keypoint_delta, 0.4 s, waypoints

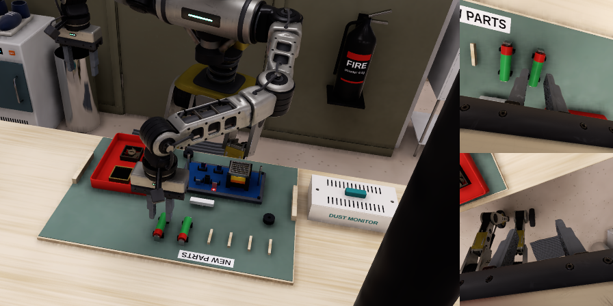R -352 590 1082, 0 100 0, -97 0 24, 60. L -92 711 676, 0 100 0, -99 0 16, 26. Camera 1614, 5 62 79, 100 -8 0

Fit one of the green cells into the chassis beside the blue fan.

R500500500 L499531502495501499504501499
